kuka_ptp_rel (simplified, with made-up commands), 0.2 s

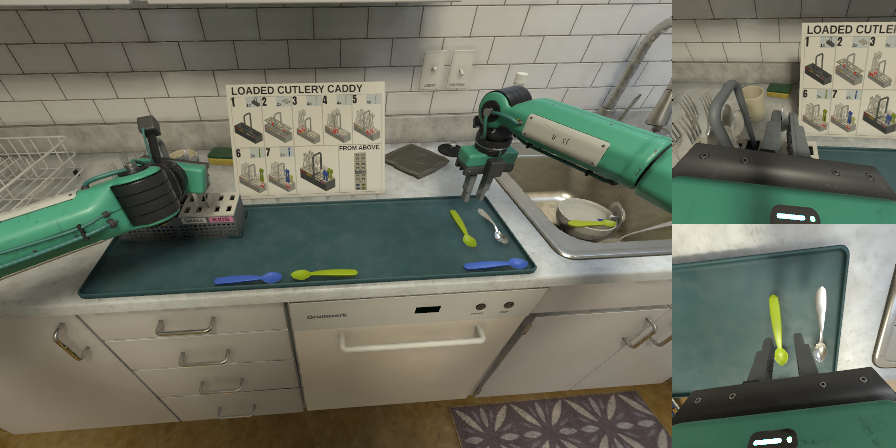R joints 92 43 -92 70 -88 90 21, 719 -364 1008, 0 0 -100, 9 -100 0, 26. L joints 78 54 -80 115 12 -66 -112, 723 263 1118, 96 6 -27, 1 -98 -19, 9. Torso joints 647. Base. Head -3 41. Camera 141 -5 1446, 75 -4 -66, -6 -100 0

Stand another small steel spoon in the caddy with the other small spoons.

R: PTP_REL {A1 -1.50, A2 2.50, A3 0.01, A4 -2.20, A5 -0.53, A6 -1.43, A7 -1.85}
L: PTP_REL {A1 -1.17, A2 -0.12, A3 -0.34, A4 -0.39, A5 -1.52, A6 0.54, A7 0.87}
L: GRIP(0.0)
